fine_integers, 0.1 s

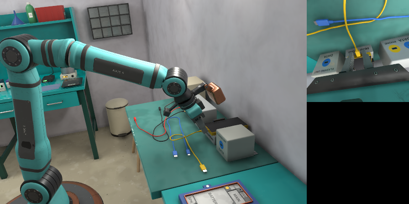R 752 -201 58, 43 0 -90, 1 100 0, 25. Camera 430 -987 529, 17 91 -38, 97 -22 -10
75191,-20140,5755,92,26999,45,2534

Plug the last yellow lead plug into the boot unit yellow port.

74781,-20176,6688,451,26921,-6,2534
